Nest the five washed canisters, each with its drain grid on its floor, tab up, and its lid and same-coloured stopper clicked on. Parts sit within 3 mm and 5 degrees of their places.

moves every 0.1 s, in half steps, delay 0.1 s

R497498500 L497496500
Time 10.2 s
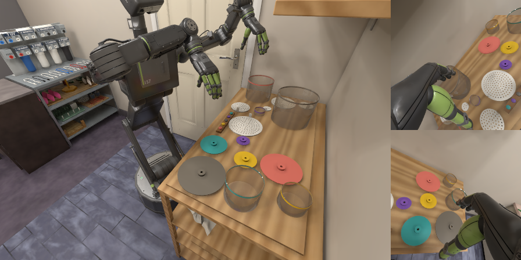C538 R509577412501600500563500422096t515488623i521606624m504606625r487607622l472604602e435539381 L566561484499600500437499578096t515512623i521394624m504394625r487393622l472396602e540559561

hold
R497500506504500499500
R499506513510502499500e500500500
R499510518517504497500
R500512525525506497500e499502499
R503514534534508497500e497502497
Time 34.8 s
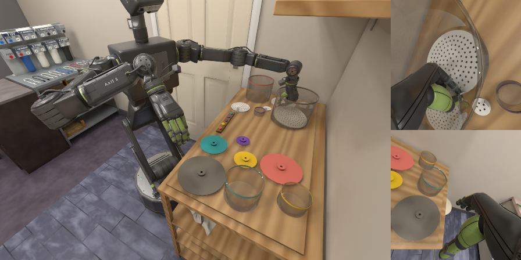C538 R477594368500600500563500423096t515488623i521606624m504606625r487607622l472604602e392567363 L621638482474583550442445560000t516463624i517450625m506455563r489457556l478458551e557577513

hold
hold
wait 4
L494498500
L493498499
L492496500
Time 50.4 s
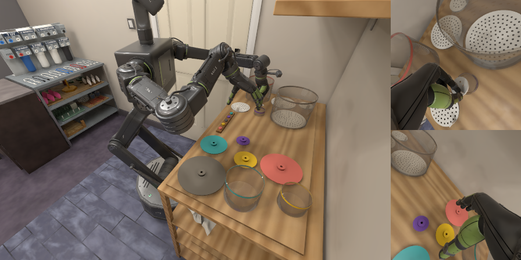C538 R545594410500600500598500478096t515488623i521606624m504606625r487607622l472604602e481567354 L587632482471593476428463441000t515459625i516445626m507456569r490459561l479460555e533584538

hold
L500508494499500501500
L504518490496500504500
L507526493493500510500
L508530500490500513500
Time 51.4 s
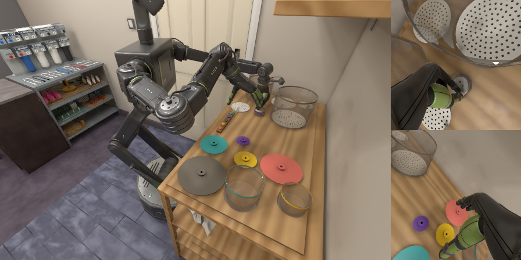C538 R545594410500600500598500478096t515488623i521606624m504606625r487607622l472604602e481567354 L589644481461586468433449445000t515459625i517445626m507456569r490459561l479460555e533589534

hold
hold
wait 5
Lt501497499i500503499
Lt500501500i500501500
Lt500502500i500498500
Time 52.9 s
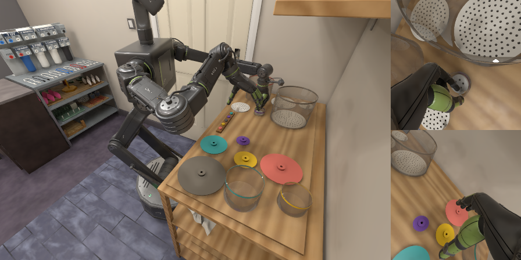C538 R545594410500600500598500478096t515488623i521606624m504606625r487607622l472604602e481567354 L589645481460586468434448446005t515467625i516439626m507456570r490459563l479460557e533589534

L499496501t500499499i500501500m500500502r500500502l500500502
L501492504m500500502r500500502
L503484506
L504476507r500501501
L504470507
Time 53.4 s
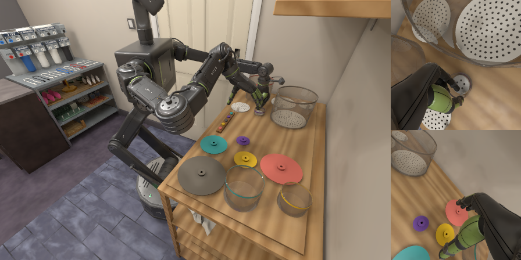C538 R545594410500600500598500478096t515488623i521606624m504606625r487607622l472604602e481567354 L589643481460586468434448446003t515466624i516440626m507457574r490459565l478461559e533589534

L504466507
L501474504
L499486501
hold
hold
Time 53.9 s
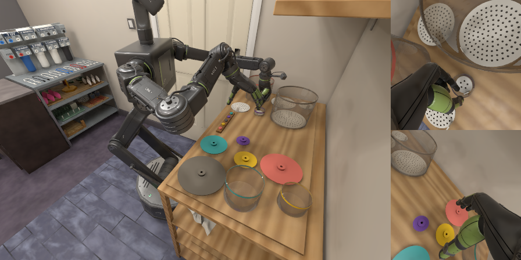C538 R545594410500600500598500478096t515488623i521606624m504606625r487607622l472604602e481567354 L590638482460586468434448446003t515466624i516440626m507457574r490460566l478461559e534586534

L499498501
Rm500499500
Ri498500500m500485500r500492501l500499501
Ri496500500m500453485r500462496l502480507
Ri495500500m501445465r502437471l505448498
Rm502459453r502447450l507438471
Ri498500500m502483465r502475452l505460452
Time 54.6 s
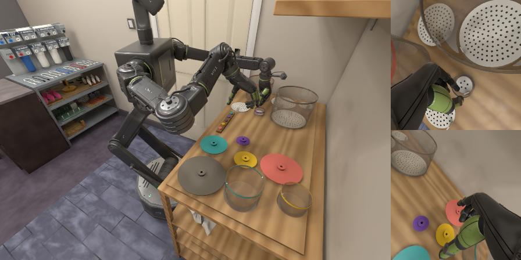C538 R545594410500600500598500478076t515488623i517605624m505553600r488552605l475565607e481567354 L591638482460586468434448446003t515466624i516440626m507457574r490460566l478461559e534586534

Rl502487464
Rm501499495l500500483
hold
R500504511500498500500t500511501i500489501m500500499r501500498l501501497 L497484500
R503514531500492500500 L497462500
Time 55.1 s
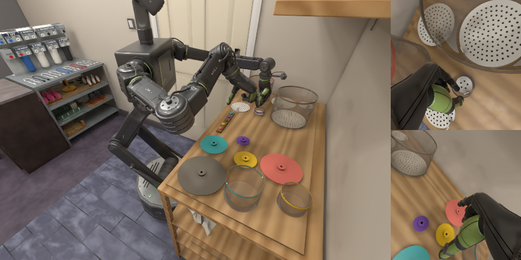C538 R545594410500600500598500479071t515488623i515605624m507544575r490540567l478538561e481567354 L590637482460586468434448446003t515466624i516440626m507457574r490460566l478461559e534586534

R505524548500486500500t500514501i500487501r500500499 L499436501
R508530562500480500500t500512500i500487500 L499416501e508458497
R508534568500474500500t500513500i500487500 L499402501e510446496
R508534568501472499500t500513500i500488500 L497400500
R508534565501472499500t500512500i500488500 L496400501
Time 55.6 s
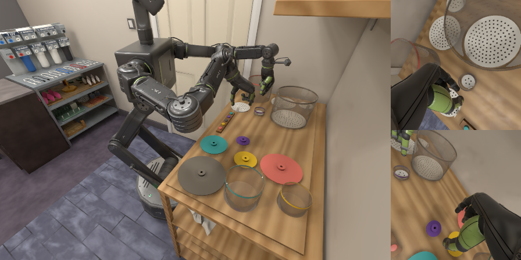C538 R548602425500600500600500496038t515510624i515582625m506544574r490540566l479539560e488571359 L591618482460586468434449446003t515466624i516440626m507457574r490460566l478461559e535577535

R508532562501470499500t500510500i500488500 L496400499
R508530559500470500500t500509500i500488500 L497410500
R505528557500472500500t500509500i500495500 L497426500
R507526555501472499500t500508500i500495500 L497450500
R507528555501470499500t500506498i500492498l500500499e518512527
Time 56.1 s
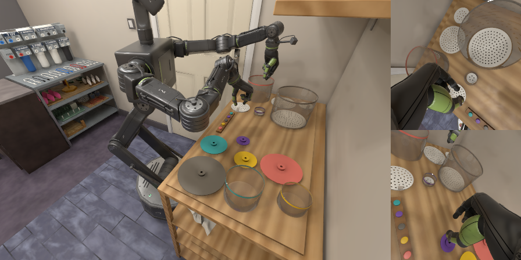C538 R551611441499600500597501523015t515525625i516567625m506544574r490540566l479539560e494576367 L591595482460586468434449446003t515466624i516440626m507457574r490460566l478461559e536565532

R507528552501470499500t502524492i504472490m500500498r500500498l500500498
R507524550501472499500t501509498i501491498m500500499r500500499l500500499
R505526551501472499500t502522492i503482492m500500498r500500498l500500498 L497498500
R507526552500470500500t499490503i498514504m500500501r500500501l500500501
R507526552500470500500t499489503
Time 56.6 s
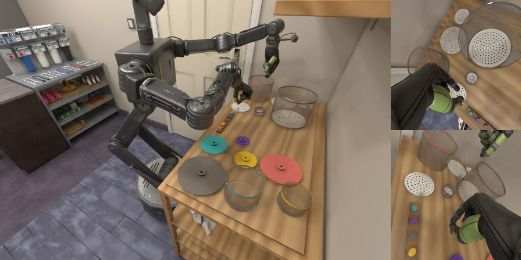C538 R553619455500600500588500548000t516541621i521550622m506544572r490540564l479539558e499580374 L591594482460586468434449446003t515466624i516440626m507457574r490460566l478461559e536564531

R507526552501472499500m500500502r500500502
R507528555501472499500
R507530558501472499500
R508530559501472499500
R508532562501470499500
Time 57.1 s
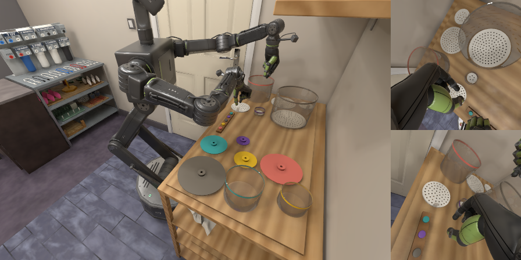C538 R556627470500600500572500570009t515529624i516564625m506544574r490540566l478539560e504585385 L591594482460586468434449446003t515466624i516440626m507457574r490460566l478461559e536563531

R508532565500472497500
R510534567500474497500e517510565
R508532562500478500500
R507526552500484500500
R503518537501490499500
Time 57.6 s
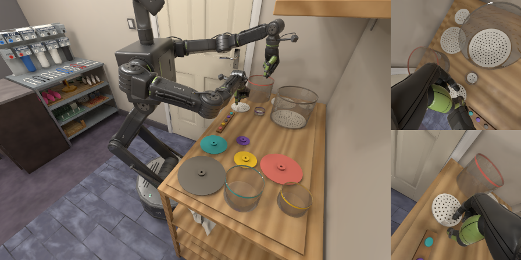C538 R560636487499600500553501585010t515529624i516564625m506544574r490540566l478539560e508588401 L591594482460586468434449446003t515466624i516440626m507457574r490460566l478461559e536564531

hold
hold
hold
R499498499
hold
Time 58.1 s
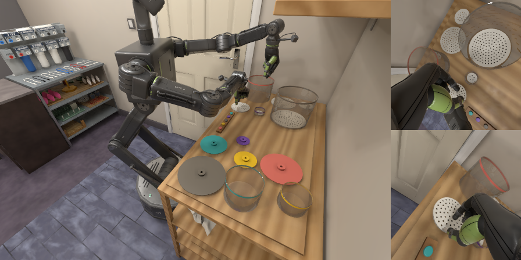C538 R560638490500600500550500586010t515529624i516564625m506544574r490540566l478539560e509590406 L591594482460586468434449446003t515466624i516440626m507457574r490460566l478461559e536563531

R497498500
hold
hold
L494496497
hold
L497498497
